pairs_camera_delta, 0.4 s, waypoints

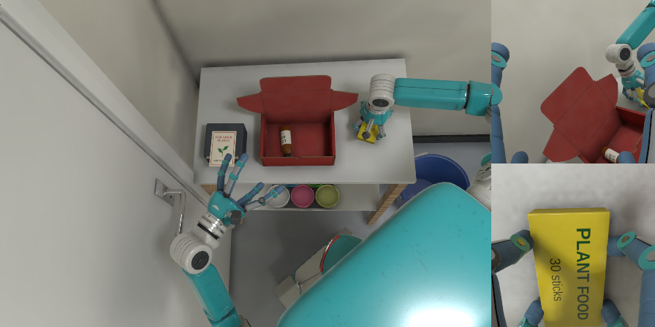R 387 -124 1270, 15 30 94, -36 -87 34, 79, tips 0 -49 123, 42 0 123, 0 43 123, -46 0 123. L 15 22 902, 60 -77 21, 76 47 -46, 126, tips 0 73 123, 73 0 123, 0 -73 123, -73 0 123. Base. Camera 1228, -14 -31 -94

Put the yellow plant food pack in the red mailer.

R: position x=-17 y=+23 z=-58 grip=-18 thumb thumb_x=+0 thumb_y=+5 thumb_z=+0 index index_x=-9 index_y=+0 index_z=-1 middle middle_x=-1 middle_y=-12 middle_z=-1 ring ring_x=+14 ring_y=+0 ring_z=-2 | L: position x=-1 y=+0 z=+0 rotation rx=-0.2 ry=-0.1 rz=-0.1 grip=-24 thumb thumb_x=+0 thumb_y=-16 thumb_z=-1 index index_x=-18 index_y=+0 index_z=+0 middle middle_x=+0 middle_y=+18 middle_z=+0 ring ring_x=+18 ring_y=+0 ring_z=+0 | base forward=+0 left=+0 turn_left=+0.0
